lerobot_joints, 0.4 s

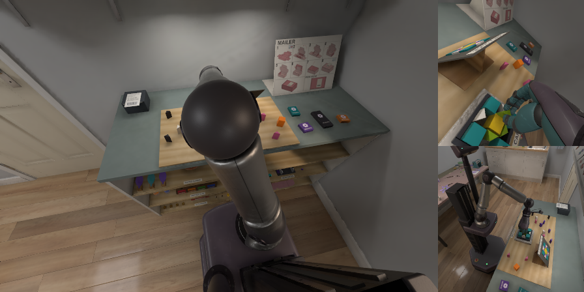R joints -51 23 -52 98 -16 68 95, 486 -29 934, -2 6 -100, 3 -100 -6, 5, tips 15 35 125, 23 55 126, 6 55 126, -10 42 59, -21 41 53. Torso joints 542. Base. Head -12 54. Camera 13 139 1418, 57 -12 -81, -20 -98 0
{"j1.pos": -50.8, "j2.pos": 23.4, "j3.pos": -52.4, "j4.pos": 98.1, "j5.pos": -16.1, "j6.pos": 68.3, "j7.pos": 94.9, "grip.pos": 5, "thumb_x.pos": 15.1, "thumb_y.pos": 35.1, "thumb_z.pos": 124.9, "index_x.pos": 23.5, "index_y.pos": 55.1, "index_z.pos": 125.6, "middle_x.pos": 5.9, "middle_y.pos": 54.6, "middle_z.pos": 126.3, "ring_x.pos": -10.3, "ring_y.pos": 41.8, "ring_z.pos": 58.9, "little_x.pos": -21.3, "little_y.pos": 40.7, "little_z.pos": 53.5, "t1.pos": 542.2, "forward.pos": 0.0, "left.pos": 0.0, "turn_left.pos": 0.0, "pan.pos": -11.7, "tilt.pos": 54.4}

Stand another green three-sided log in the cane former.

{"j1.pos": -49.7, "j2.pos": 24.6, "j3.pos": -51.5, "j4.pos": 99.8, "j5.pos": -14.7, "j6.pos": 65.4, "j7.pos": 95.1, "grip.pos": 0, "thumb_x.pos": 14.4, "thumb_y.pos": 42.1, "thumb_z.pos": 122.9, "index_x.pos": 22.8, "index_y.pos": 52.0, "index_z.pos": 124.5, "middle_x.pos": 6.5, "middle_y.pos": 49.6, "middle_z.pos": 124.1, "ring_x.pos": -10.4, "ring_y.pos": 41.8, "ring_z.pos": 58.9, "little_x.pos": -21.2, "little_y.pos": 40.8, "little_z.pos": 53.2, "t1.pos": 542.2, "forward.pos": -0.2, "left.pos": 0.1, "turn_left.pos": 0.0, "pan.pos": -11.7, "tilt.pos": 54.4}
